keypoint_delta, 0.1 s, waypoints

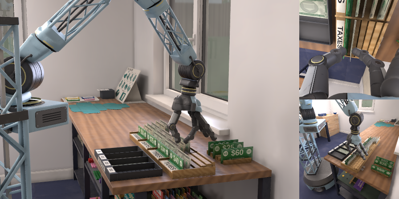R 130 403 1583, -12 99 -3, 93 13 34, 13, tips 0 -19 176, 30 125 157, 0 17 178, -30 125 157. Base. Camera 539, 0 15 99, 100 0 0

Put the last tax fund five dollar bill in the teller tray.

R517552503494498501503500499t500500500i500500501m500500500 B500500500
